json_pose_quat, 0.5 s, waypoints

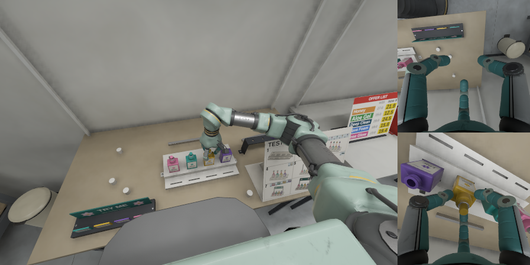R 469 -145 949, 0 0 -100, 8 100 0, 44, tips 0 -30 147, 26 15 146, -26 15 146. L 335 461 1223, -1 0 -100, -42 91 0, 58, tips 0 37 147, 32 -18 146, -33 -18 147. Base. Head -12 48. Camera 103 -14 1520, 66 -14 -74, -21 -98 0
{"right": {"position": [0.469, -0.145, 0.949], "rotation": [0.002, -0.042, -0.999, -0.001], "gripper": 0.044, "thumb": [0.000, -0.030, 0.147], "index": [0.026, 0.015, 0.146], "middle": [-0.026, 0.015, 0.146]}, "left": {"position": [0.335, 0.461, 1.223], "rotation": [0.004, 0.217, -0.976, 0.000], "gripper": 0.058, "thumb": [0.000, 0.037, 0.147], "index": [0.032, -0.018, 0.146], "middle": [-0.033, -0.018, 0.147]}, "base": [0.000, 0.000, 0.000], "head": [-0.208, 0.830]}

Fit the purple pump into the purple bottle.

{"right": {"position": [0.471, -0.156, 1.010], "rotation": [0.001, -0.016, -1.000, -0.001], "gripper": 0.045, "thumb": [0.000, -0.031, 0.147], "index": [0.027, 0.016, 0.146], "middle": [-0.026, 0.016, 0.147]}, "left": {"thumb": [0.000, 0.037, 0.146], "index": [0.033, -0.017, 0.147], "middle": [-0.033, -0.018, 0.146]}}
